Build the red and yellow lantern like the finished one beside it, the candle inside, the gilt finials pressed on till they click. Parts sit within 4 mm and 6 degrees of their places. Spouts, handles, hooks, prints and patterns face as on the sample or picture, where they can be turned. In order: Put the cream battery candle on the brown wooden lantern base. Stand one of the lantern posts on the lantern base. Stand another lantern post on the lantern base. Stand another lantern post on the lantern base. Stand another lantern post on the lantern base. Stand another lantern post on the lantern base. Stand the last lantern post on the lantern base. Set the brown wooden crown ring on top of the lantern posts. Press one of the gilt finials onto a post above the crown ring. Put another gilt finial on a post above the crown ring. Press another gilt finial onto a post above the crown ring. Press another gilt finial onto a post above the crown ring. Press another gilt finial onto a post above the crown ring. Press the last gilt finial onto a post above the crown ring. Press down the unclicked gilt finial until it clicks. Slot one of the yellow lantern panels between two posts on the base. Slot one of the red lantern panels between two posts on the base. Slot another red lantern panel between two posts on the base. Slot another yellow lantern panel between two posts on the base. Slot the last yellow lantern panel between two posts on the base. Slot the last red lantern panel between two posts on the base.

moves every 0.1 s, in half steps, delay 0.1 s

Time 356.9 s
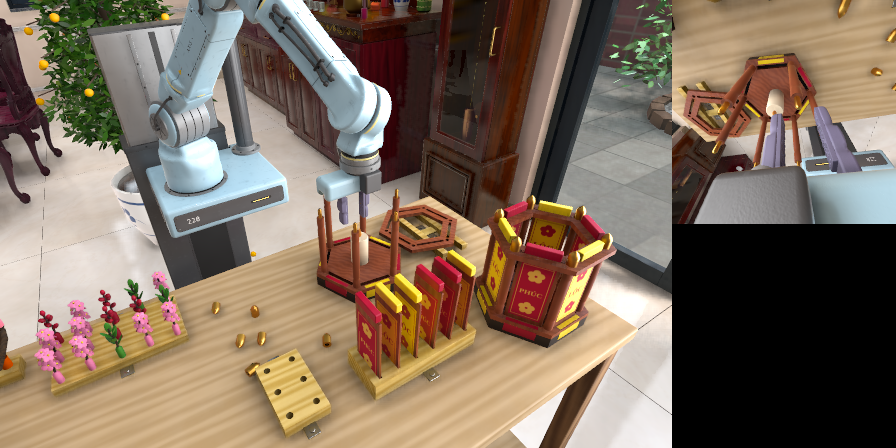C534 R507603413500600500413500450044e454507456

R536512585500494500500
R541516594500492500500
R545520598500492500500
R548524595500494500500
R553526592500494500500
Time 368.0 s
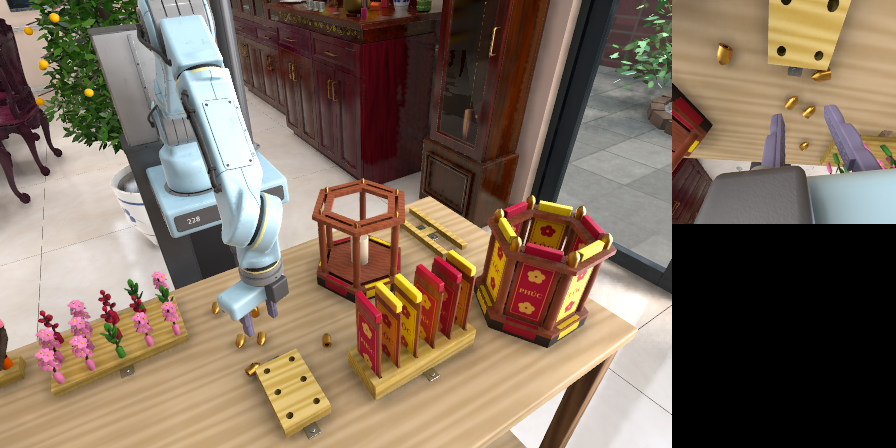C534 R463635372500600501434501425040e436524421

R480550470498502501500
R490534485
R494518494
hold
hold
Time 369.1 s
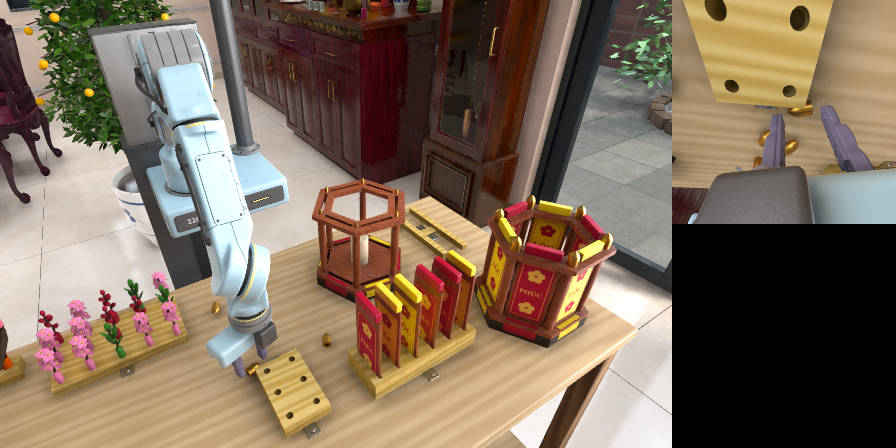C534 R459650367500600500434500425033e437536413

R496510497
hold
hold
R500500500500500500489
hold
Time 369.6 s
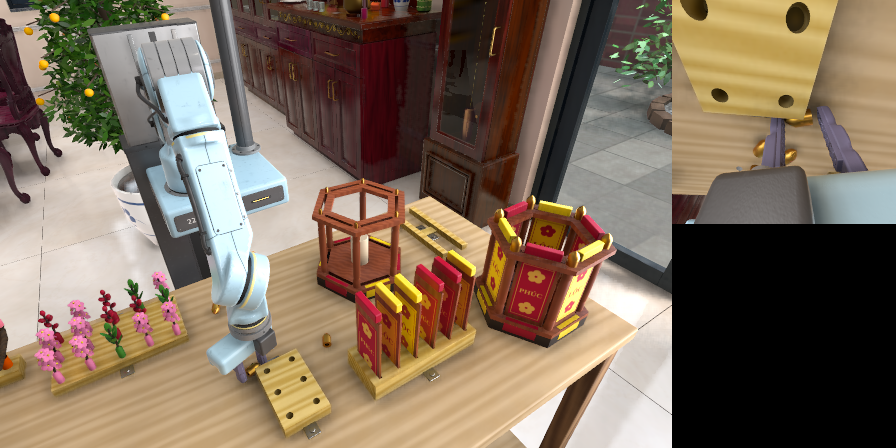C534 R459652366500600500434500425033e436537413

hold
hold
R500498500
R497492499500498500495
R491488500500496500500
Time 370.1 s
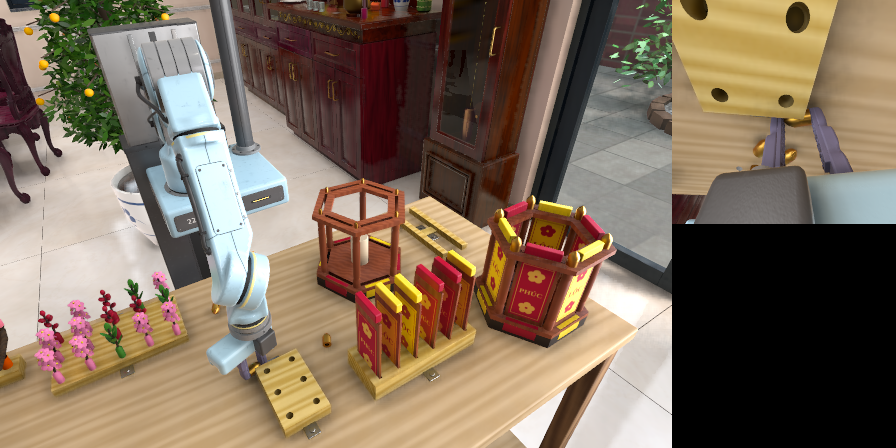C534 R459651366500600500434500425026e436537413

R477484503500490500500
R462486504500486500500
R449492506500482500500
R447500507502480499500
R454510506502482499500
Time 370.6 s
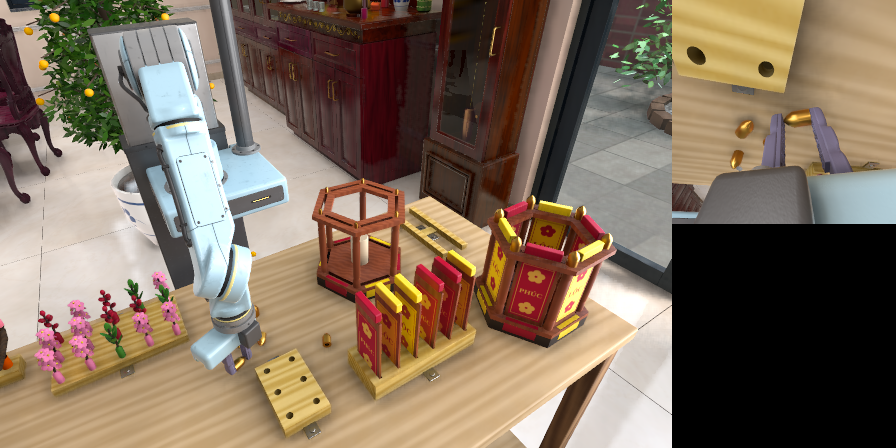C534 R450648368500600500444500417026e428532412

R461516503500484500500
R477516503
R489512501500496500500
hold
hold
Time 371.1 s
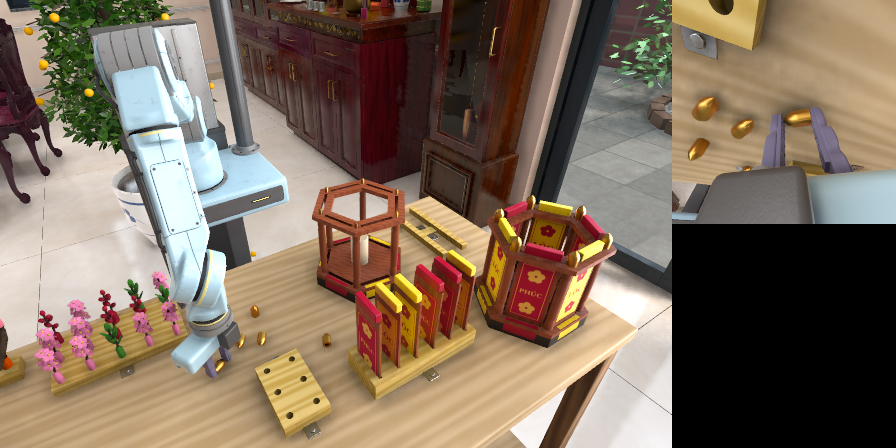C534 R442652368500600501453500412026e423533410

hold
R500500500500500500510
R500500500500500500509
hold
hold
R501500502
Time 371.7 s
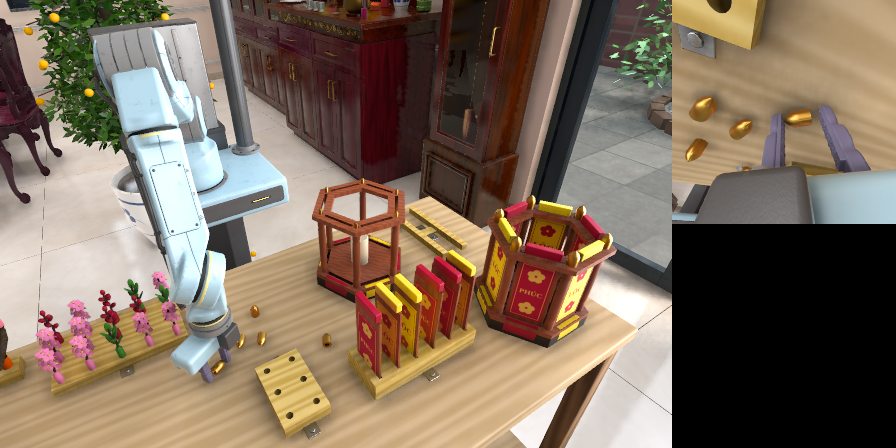C534 R442652368500600500453500412035e424533410

R502496504
R503484505
R502466504
R501464502501494502500
R498478501503486505500
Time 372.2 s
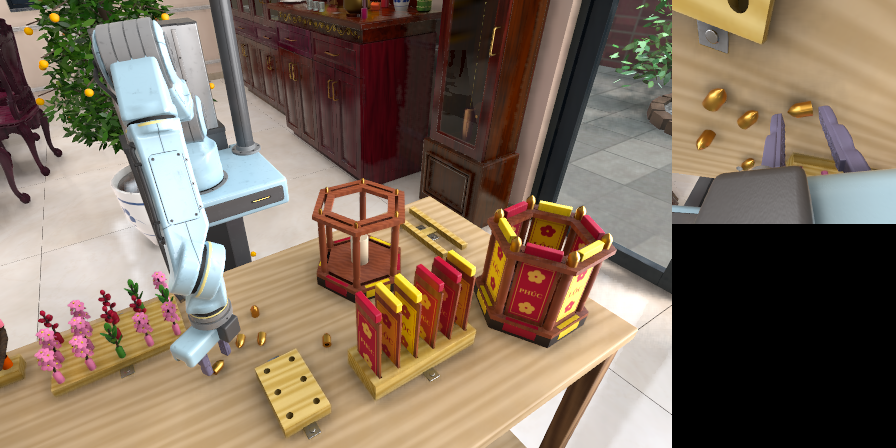C534 R443646369500600501454500411035e423529413

R500490500502476508500
R500490500503470510500
R500488500504466512495
R502488499504466512500
R502488499502464512500
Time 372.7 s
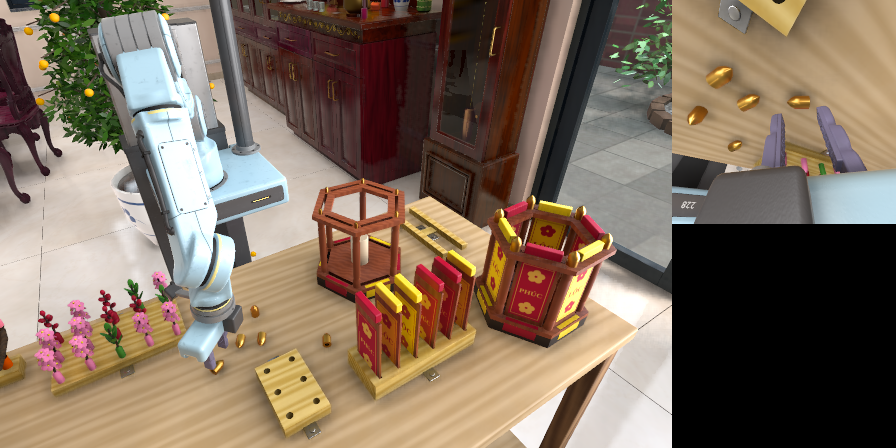C534 R443643369490599502481500402030e426528414

R500488500500466513500
R499488498500466513500
R499488498500464513500
R495490498499466512500
R493490499498466513500
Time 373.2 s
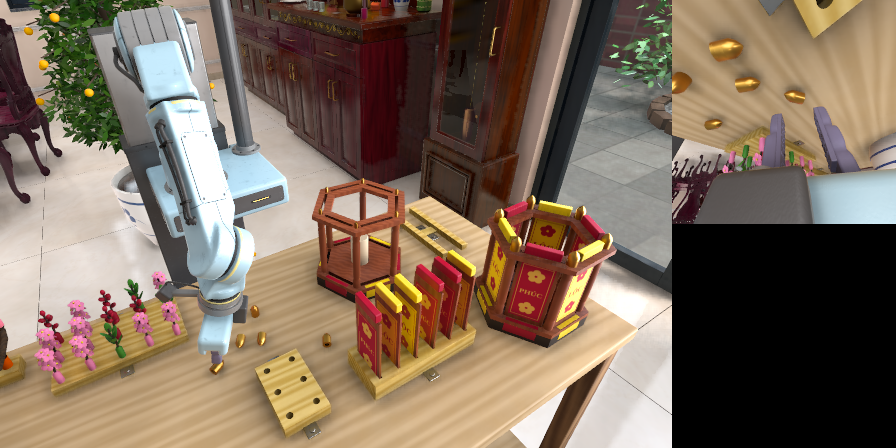C534 R442639369478597497514500401030e431527417

R492490497498466513500
R492492497498466513500
R487494498495466512500
R487498498495464512500
R489500497494464510500
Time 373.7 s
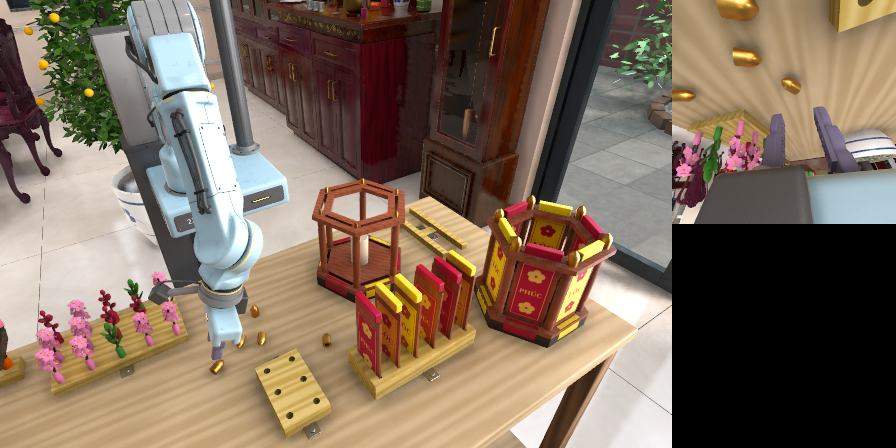C534 R440638368470594485546500411030e435524420

R489504497494466510500
R490506498492466511500
R493508495491466509500
R495508496491464509500
R496510497491466509500
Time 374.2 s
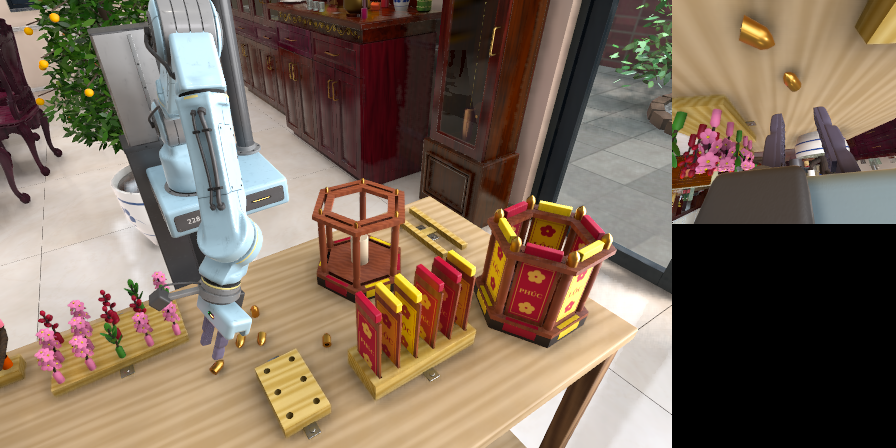C534 R437639367469590468573500431030e442524425

R499510498490468507500
R500510496489470506500
R500508496491476505500
R504504498496484505500
R502500499496492502500
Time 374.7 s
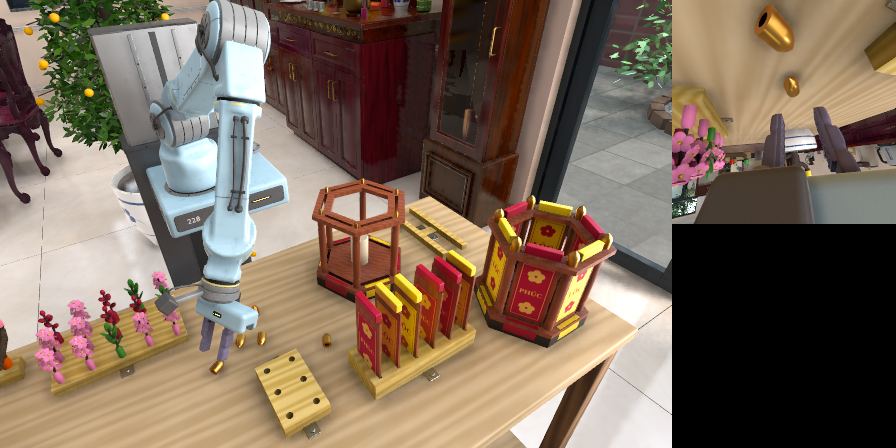C534 R437642366474585454587500452030e459530433

R500500500498496501500
hold
hold
hold
R500520500500502500500
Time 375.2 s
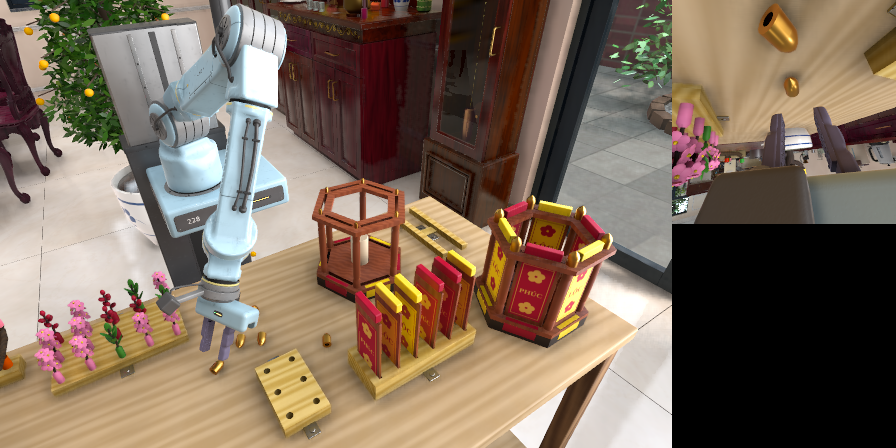C534 R437642366475585453588500453030e462531435

R500538500500502500493
R502540499
R500532500
R501520497
R505510497
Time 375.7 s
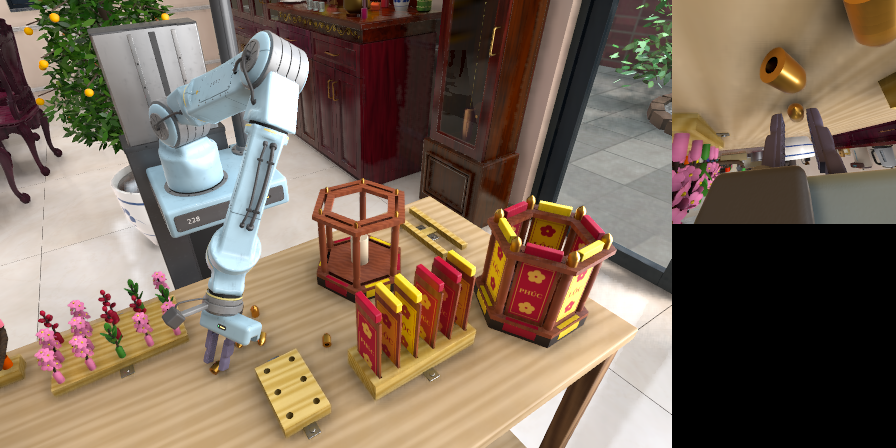C534 R437650366474585454588501452023e471543436

R502502499500502500500
hold
hold
R501502502500500500477
hold
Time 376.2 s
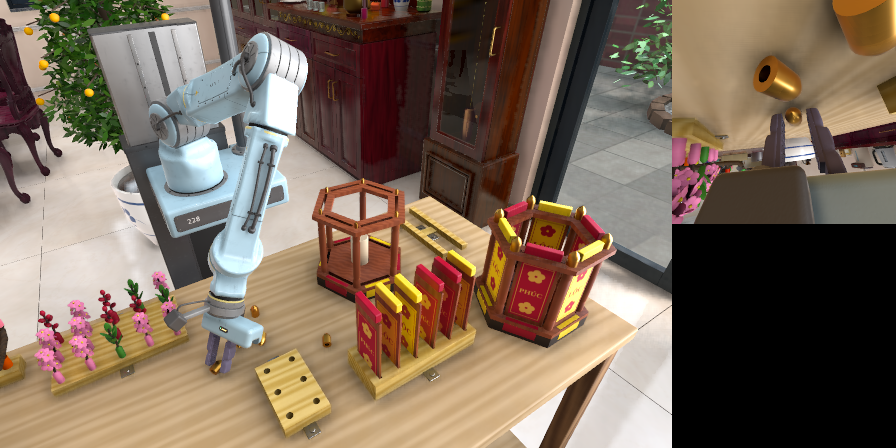C534 R438651366474585454587500451023e470542435

R500500500
hold
hold
hold
R500498500
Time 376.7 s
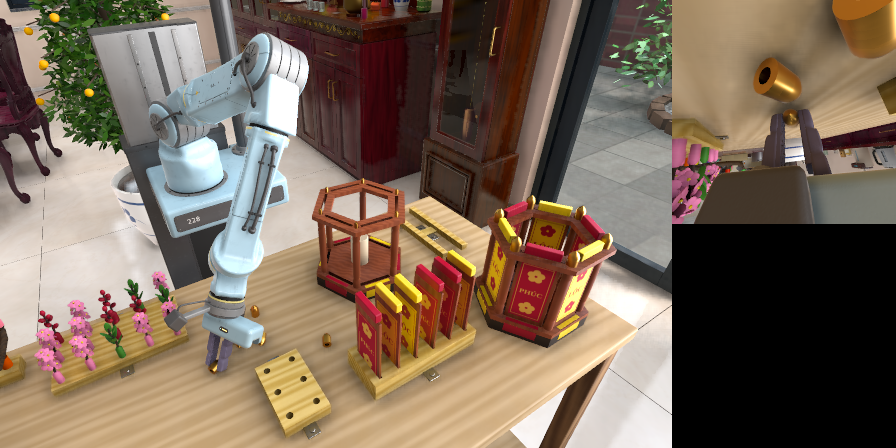C534 R438651366474585454587501451014e470542435

R500486500
R501474502502500499500
R504470507507500496500
R507468512512498493500e394422461
R511464521517498489500e385424466
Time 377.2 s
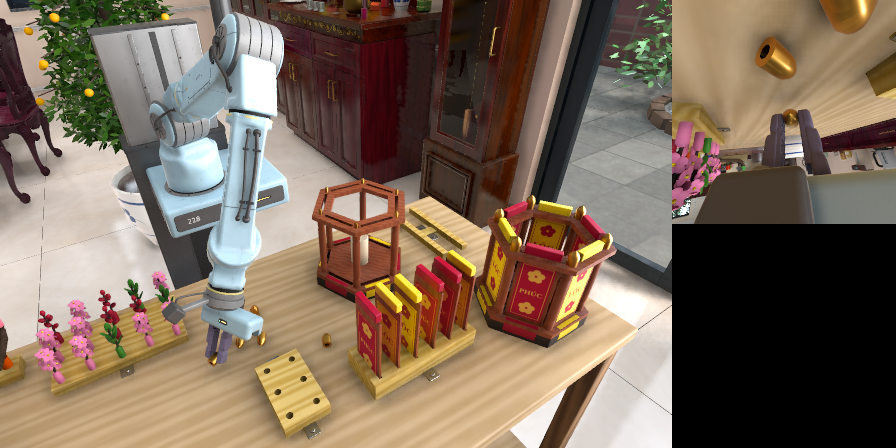C534 R439644367476587458588501452014e455529430

R520462534521498489500e384432473
R526458541525498487500e392442485
R533454550530498484500e396450492
R537454557532496483500e401460491
R539452561534496482500e409470494
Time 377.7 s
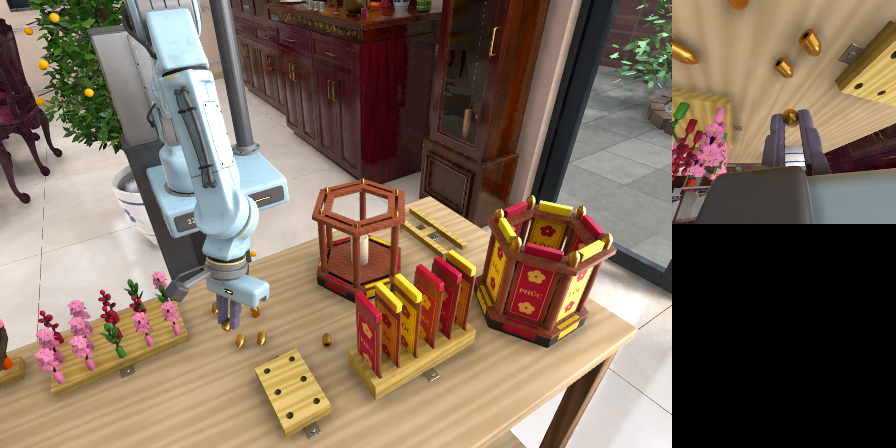C534 R446632379489597479589500455014e427514426

R540452563534498482500
R540454563535498484500
R540454563535496484500
R542454562535496484500
R542454562535498484500
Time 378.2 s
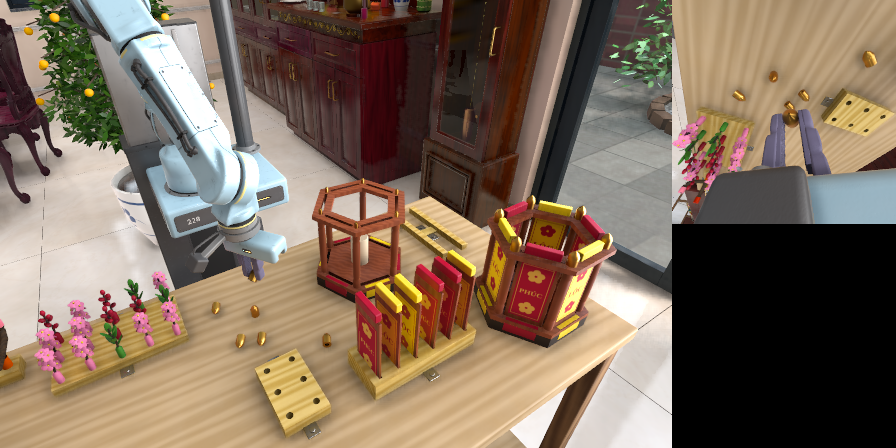C534 R457619396504599509591500458014e411509426

R542458562535498484500
R540458563535498484500
R543458563535498484500
R543460563534498487500
R544460565534496487500
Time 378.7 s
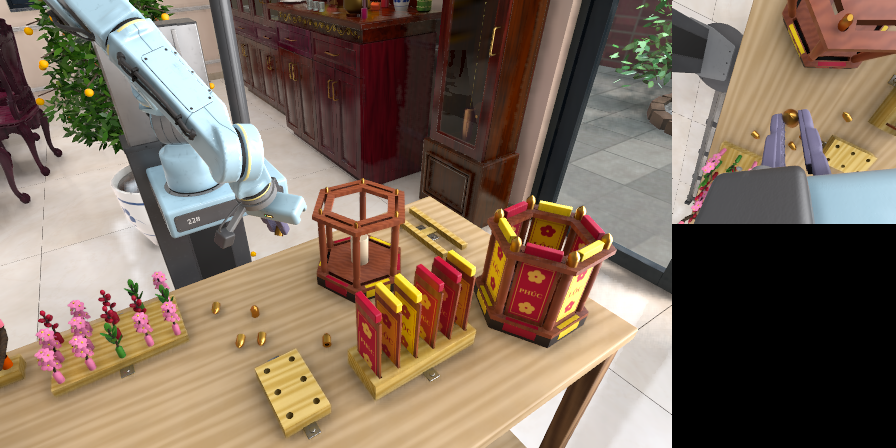C534 R469607414517590540592500461014e404510425

R544462565535496486500
R544464565535498486500e490528472
R546468566534498487500e492532468
R547476568534498487500e501536468
R545486564534498487500
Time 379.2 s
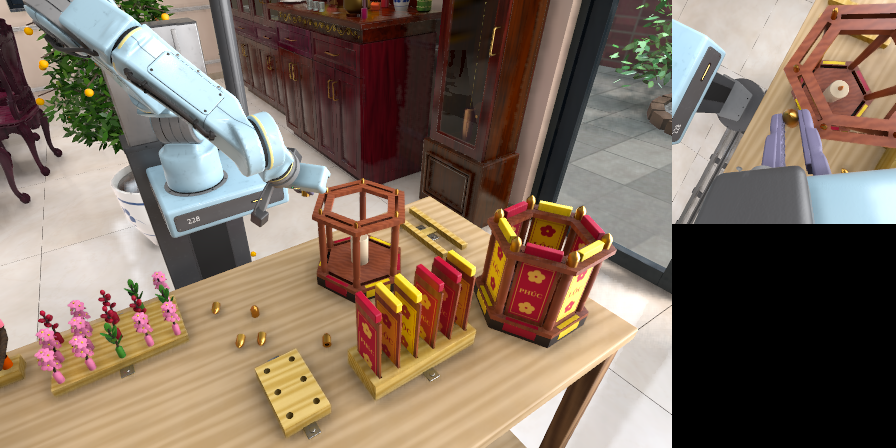C534 R481597432526571566593500464014e402517418

R539498556530496489500
R531510545525498491500
R518518526518500495500
R508518511512500496500
R503512501
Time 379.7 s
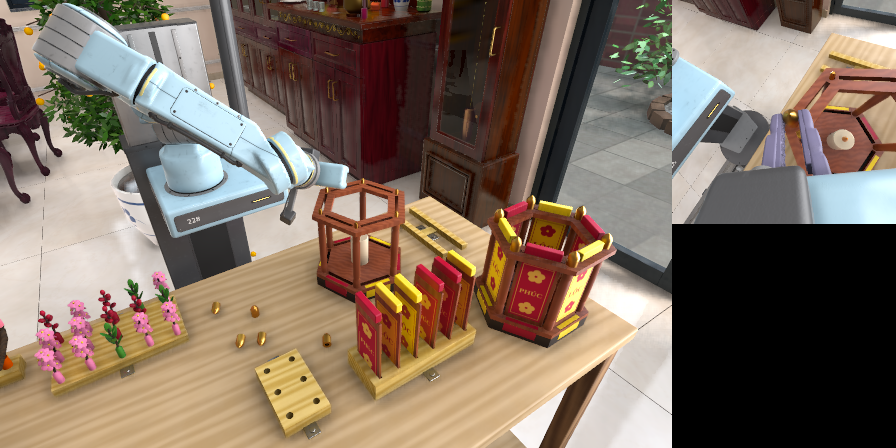C534 R488600442529553580594501466014e405528410

R500504500
hold
hold
R499506498
R498510496
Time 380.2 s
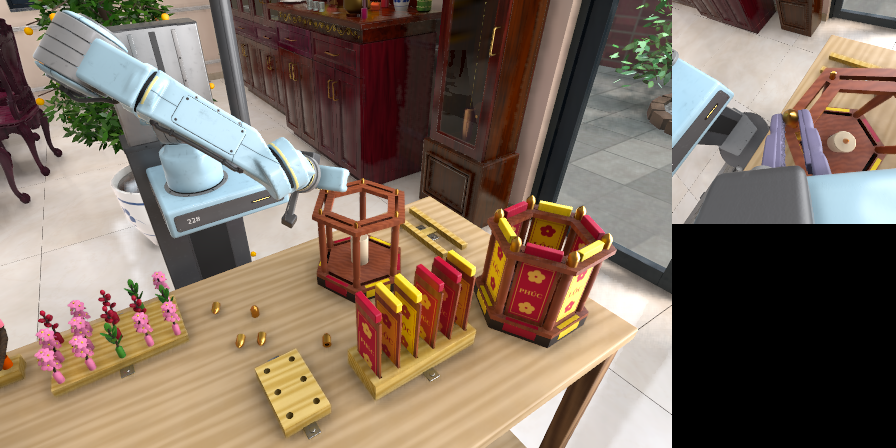C534 R488601442529553580594500466014e405529410

R499512498
R500514500
R500516500
R500516500
R500516500
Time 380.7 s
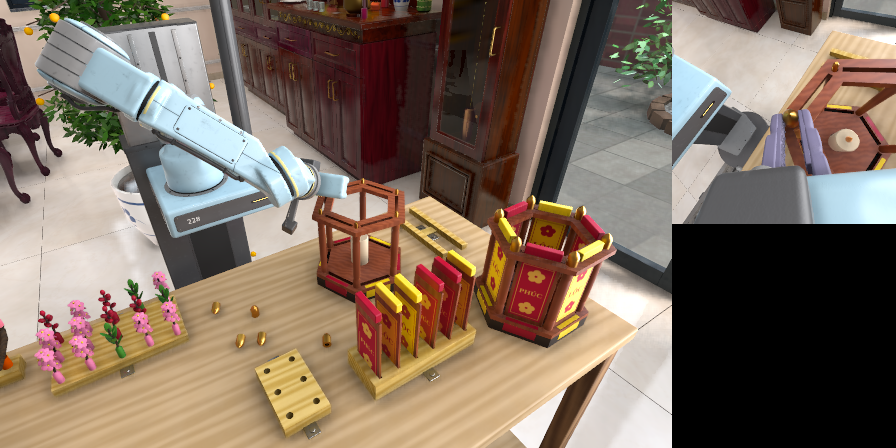C534 R488604442529553580594501466014e406531408

R500518500
R500518500498500501500
hold
R500518500
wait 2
R500522500
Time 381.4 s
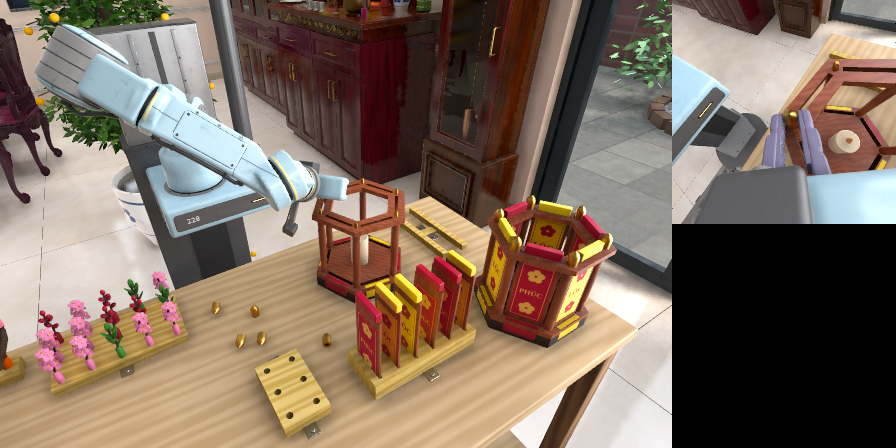C534 R488604442530552580594499466014e405533407

R500524500
hold
hold
R500512500
R498504501496500505510
R498502501496500502509
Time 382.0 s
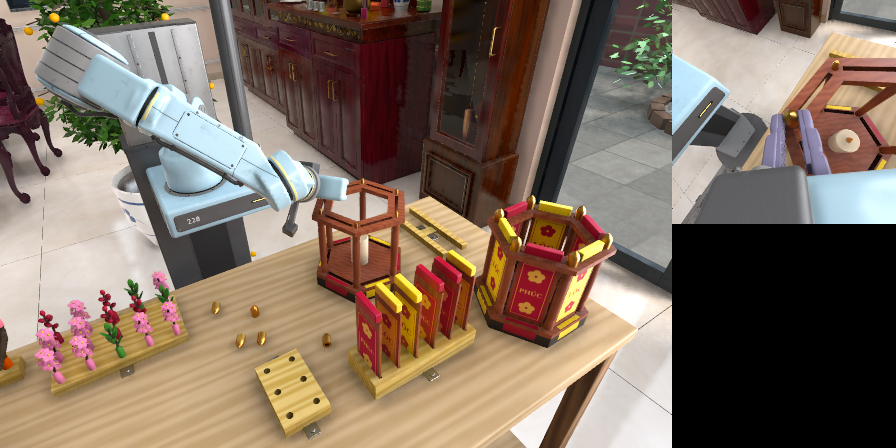C534 R488605442529553580594500466015e405532408

hold
hold
R500498500
R498496501
R496488502
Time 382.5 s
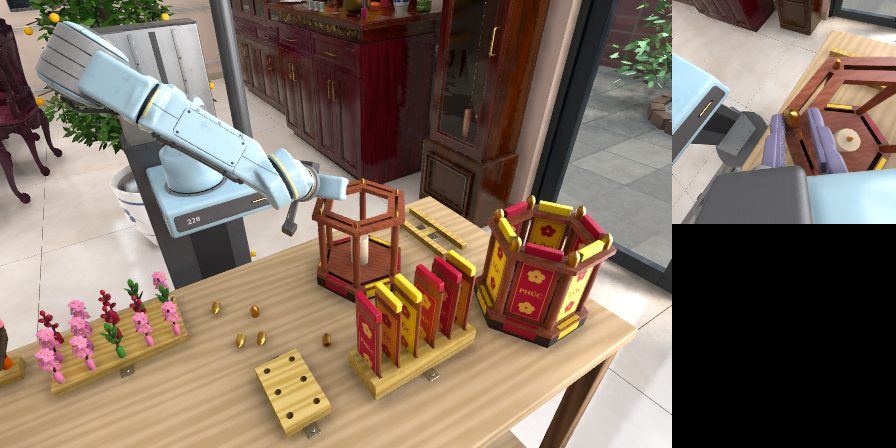C534 R487604442529553579594500466024e405531408

R496466502
R495450498498498501507
R482470487493496504500
R465502476488492504500
R445528464482488505500
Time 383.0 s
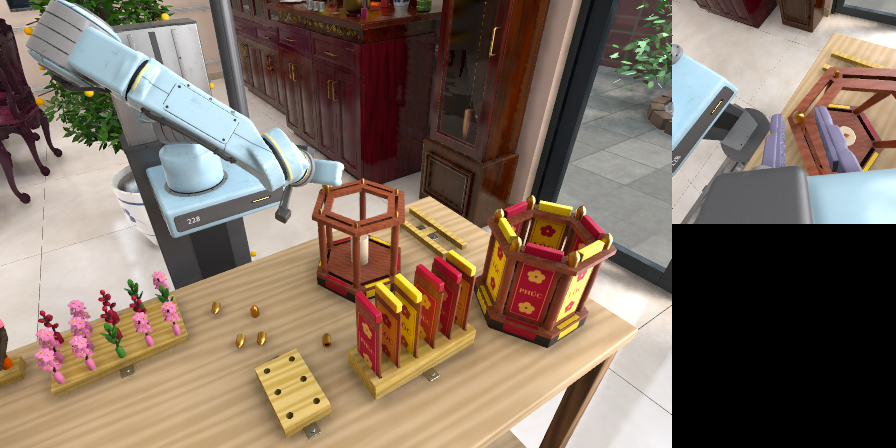C534 R483598440526558578595500469031e402525412

R430540453475484509500
R423546448471484509500
R422546446470482507500e484478517
R419548445470482507500e486480516
R421550445470482507500
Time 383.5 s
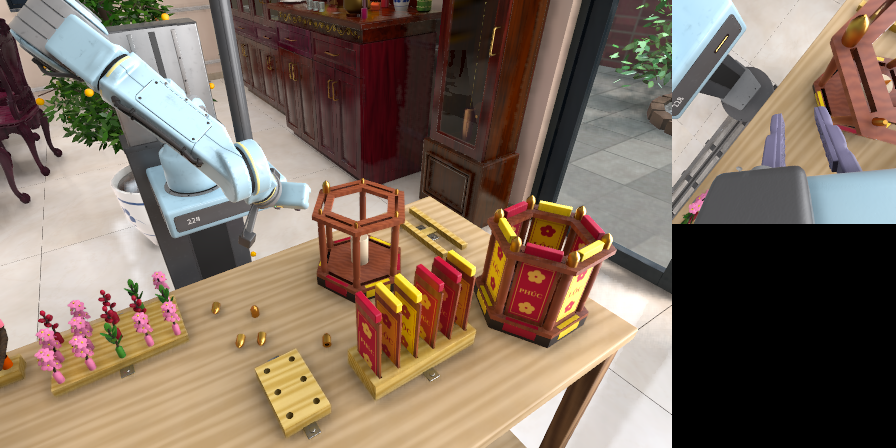C534 R462610426510577562599500484031e396520416

R420552443469482505500
R421552445468480503500
R423554444467482502500
R425556444469482501500
R429560447469482501500
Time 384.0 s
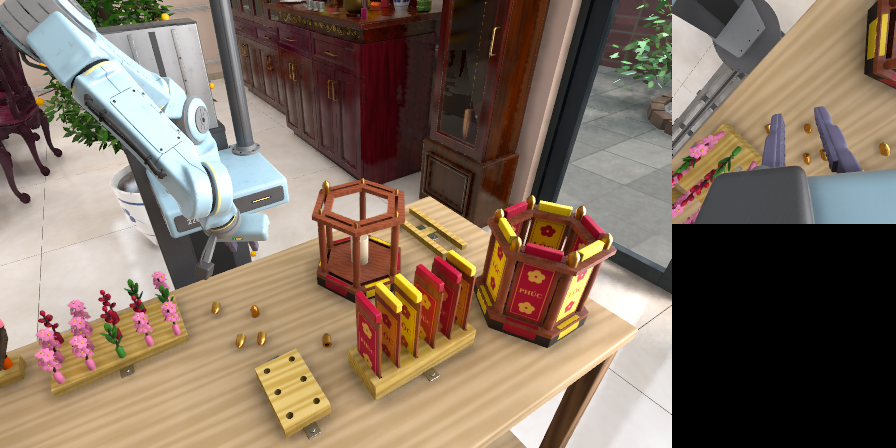C534 R441625410500592538600500501031e391519417

R434562449468482499500
R444562457471484497500
R457558466476486497500
R475548479481490499500
R490532489488494499500
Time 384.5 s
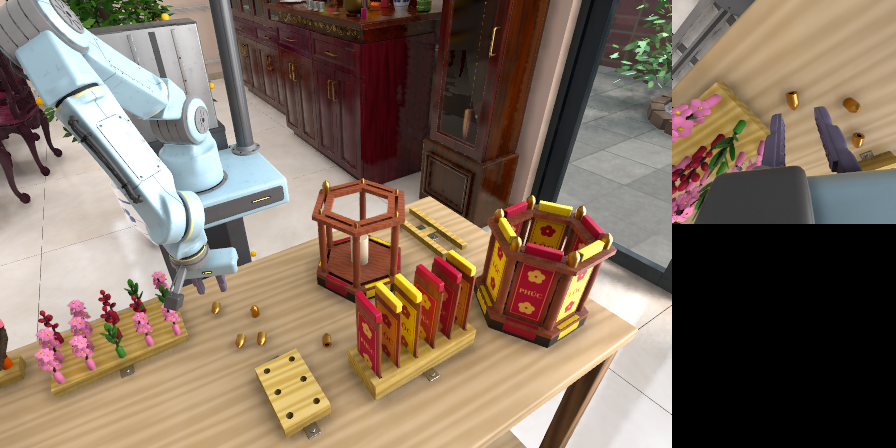C534 R427640400498599515599500515031e390522415

R496516497
hold
hold
hold
R503520501500502500500
R505538502498506501493
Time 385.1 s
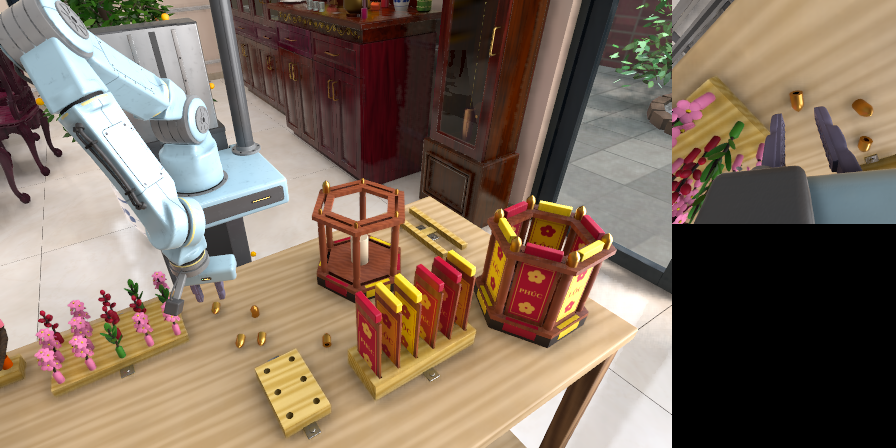C534 R427643399498599513599500516031e391523414

R505542502500508500500
R505532502500506500500
R504520500
R507510501
hold
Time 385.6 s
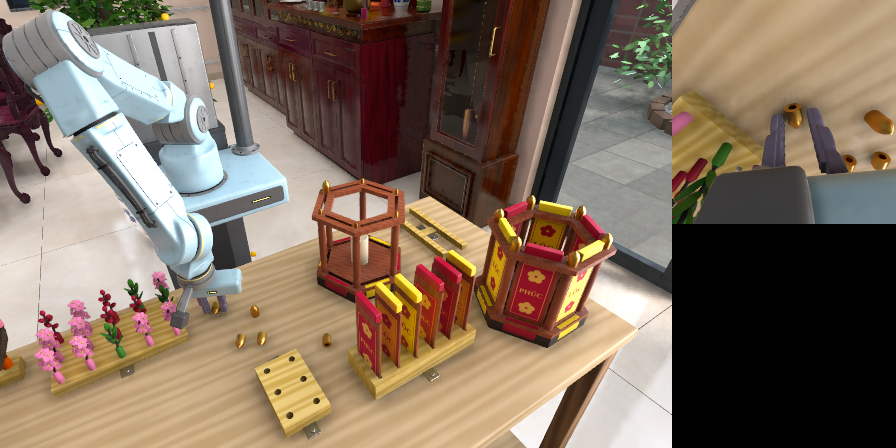C534 R429651400498599513599500511024e396528410

hold
R500500500500500500476
hold
hold
hold
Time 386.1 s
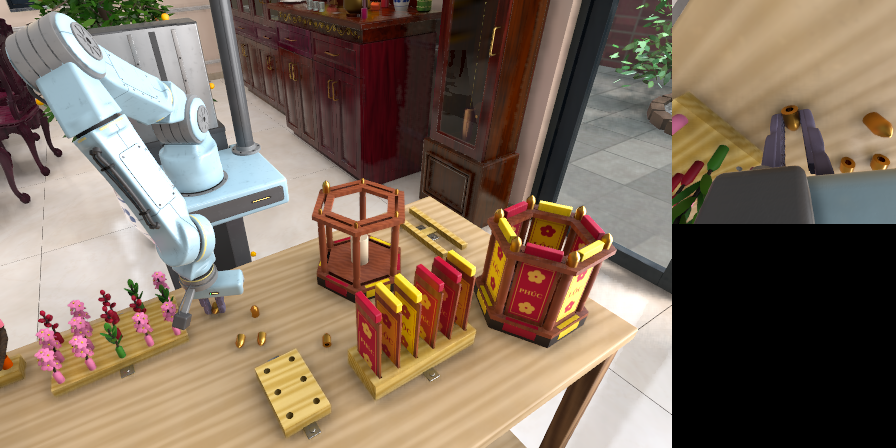C534 R429652400498599513599500511016e396528410

hold
hold
R500496500
R500484500
R503474501499500498500
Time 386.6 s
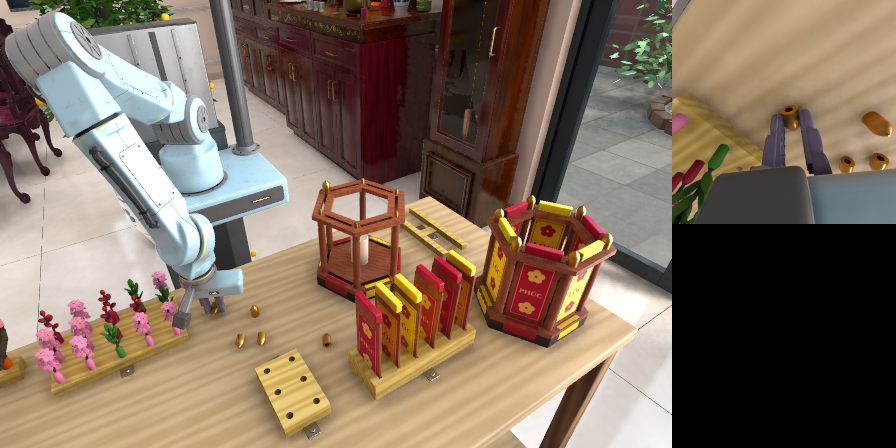C534 R429650400498599513599500511015e395527411

R514472506492502497500
R532474513486502499500
R544470520479502500500
R548468522477502499500
R547468520477502499500e588450555
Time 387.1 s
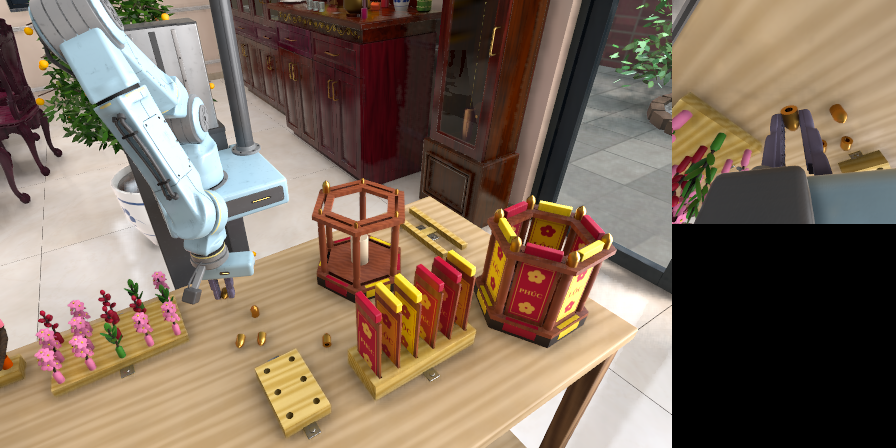C534 R437642404500600498600500509015e409516420

R543468518478504498500e577458556
R540468520478504498500e568462557
R538468521479502500500e552468552
R541464521479504500500e538470550
R544456524474504498500e525470552
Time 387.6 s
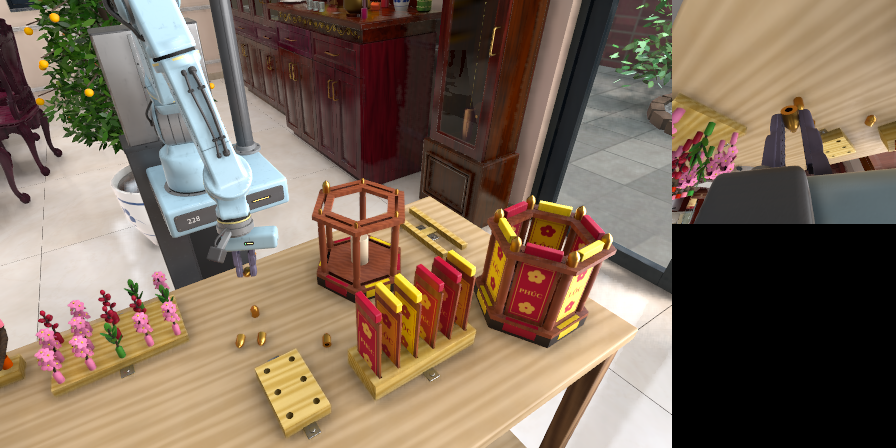C534 R449633409501598478600501507015e426506435

R548448527471504497500
R552440529470506498500
R554434533466506500500
R554430533463504499500
R556426534463504499500
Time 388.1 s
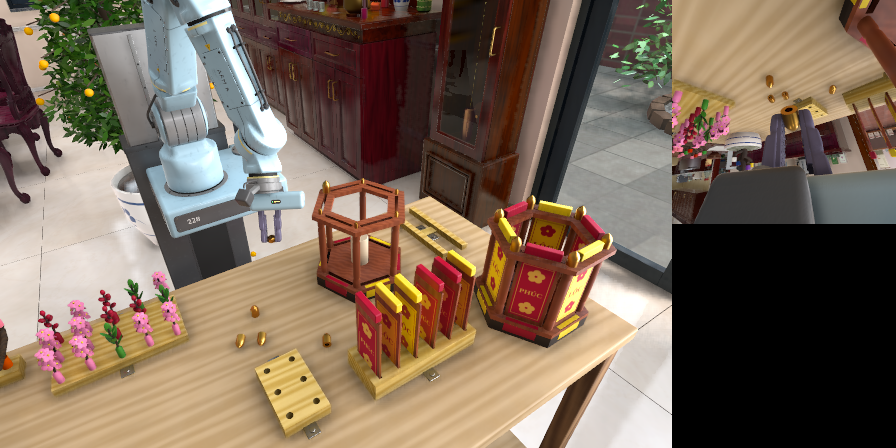C534 R463616417501586449600500503015e432497452

R560430532464506501500
R565438529464504501500
R576446528464504501500
R582456527464504501500
R586472525464506501500
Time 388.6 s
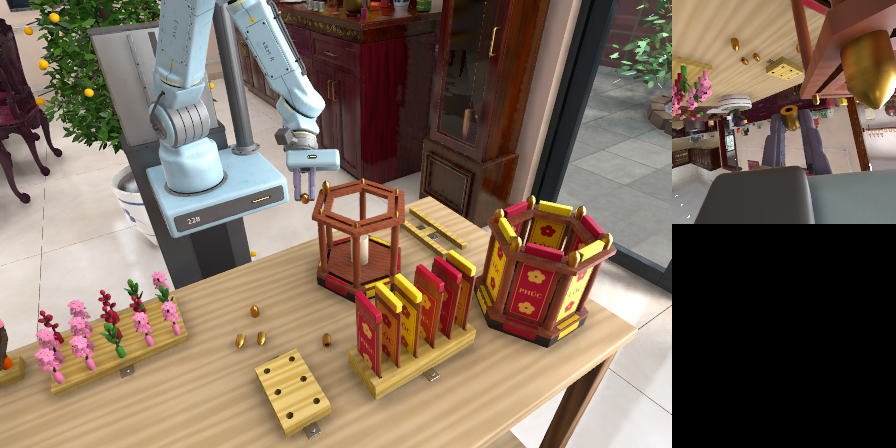C534 R482600425498564424600500498015e443496467

R591482522462504502500
R593490521462504502500
R593496521463504503500
R593500521463504503500
R590504520465504503500
